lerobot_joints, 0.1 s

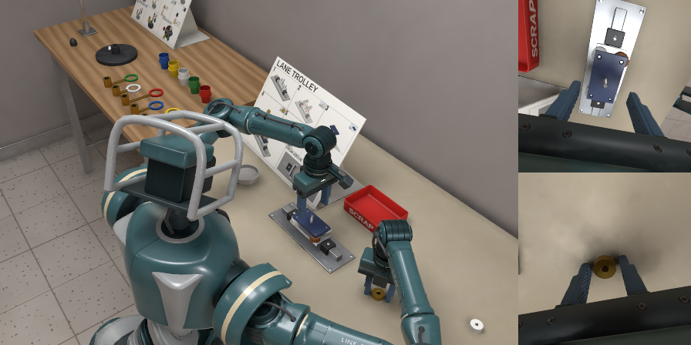R joints 101 72 -91 122 -81 97 -152, 367 -303 12, -1 0 -100, 36 -93 -1, 42. L joints 110 4 -84 85 109 -99 -13, 394 -57 113, 0 1 -100, -99 12 0, 68. Torso joints 247. Base. Camera -360 -650 1029, 52 55 -65, 73 -69 0
{"right_j1.pos": 101.1, "right_j2.pos": 72.3, "right_j3.pos": -90.8, "right_j4.pos": 121.5, "right_j5.pos": -81.4, "right_j6.pos": 96.6, "right_j7.pos": -151.6, "right_grip.pos": 38, "left_j1.pos": 109.7, "left_j2.pos": 4.3, "left_j3.pos": -83.9, "left_j4.pos": 85.3, "left_j5.pos": 109.0, "left_j6.pos": -99.2, "left_j7.pos": -13.5, "left_grip.pos": 62, "t1.pos": 246.8, "forward.pos": 0.0, "left.pos": 0.0, "turn_left.pos": 0.0}

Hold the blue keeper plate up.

{"right_j1.pos": 103.3, "right_j2.pos": 71.5, "right_j3.pos": -88.6, "right_j4.pos": 120.5, "right_j5.pos": -78.5, "right_j6.pos": 100.0, "right_j7.pos": -151.3, "right_grip.pos": 38, "left_j1.pos": 106.8, "left_j2.pos": 5.0, "left_j3.pos": -85.6, "left_j4.pos": 88.1, "left_j5.pos": 106.4, "left_j6.pos": -96.6, "left_j7.pos": -12.3, "left_grip.pos": 62, "t1.pos": 246.7, "forward.pos": -0.1, "left.pos": 0.0, "turn_left.pos": 0.0}
